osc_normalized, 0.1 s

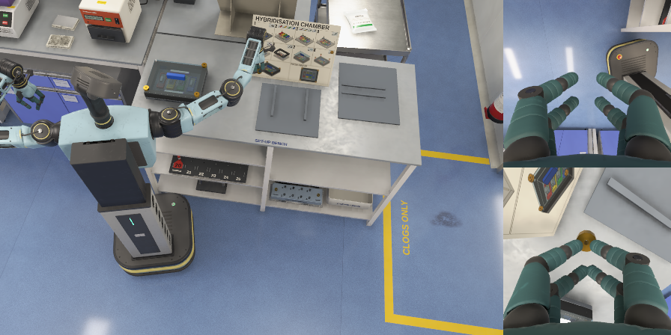R 464 -621 127, 0 0 -100, -97 -25 0, 8, tips 19 -13 130, 19 11 130, -19 6 128, -19 -6 128. L 337 373 159, 0 -1 -100, -26 -97 1, 21, tips 19 19 131, 19 -19 131, -19 -19 131, -19 18 131. Base. Camera -899 -391 1660, 48 -8 -88, -12 -99 3

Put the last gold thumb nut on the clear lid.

[0.001, -0.001, -0.002, 0.000, 0.000, 0.000, 1.00, 0.000, 0.000, 0.000, 0.000, 0.000, 0.000, 0.000, 0.000, 0.000, 0.000, 0.000, 0.000, 0.000, 0.000, 0.000, 0.000, 0.000, 0.000, 0.62, 0.000, 0.000, 0.000, 0.000, 0.000, 0.000, 0.000, 0.000, 0.000, 0.000, 0.000, 0.000, 0.010, 0.048, 0.000]
